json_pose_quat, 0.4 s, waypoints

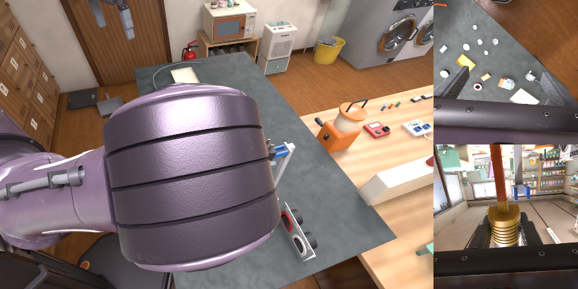R 451 -434 328, 79 -61 -9, 61 79 0, 39. L 477 82 492, 0 0 -100, 0 100 0, 110. Base. Camera 112 -508 771, 53 34 -78, 57 -82 3
{"right": {"position": [0.451, -0.434, 0.328], "rotation": [0.638, 0.236, 0.700, -0.218], "gripper": 0.039}, "left": {"position": [0.477, 0.082, 0.492], "rotation": [0.001, 0.000, -1.000, -0.001], "gripper": 0.110}, "base": [0.000, 0.000, 0.000]}

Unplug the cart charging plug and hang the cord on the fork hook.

{"right": {"position": [0.489, -0.431, 0.338], "rotation": [0.697, 0.227, 0.632, -0.252], "gripper": 0.030}, "left": {"position": [0.478, 0.082, 0.492]}}
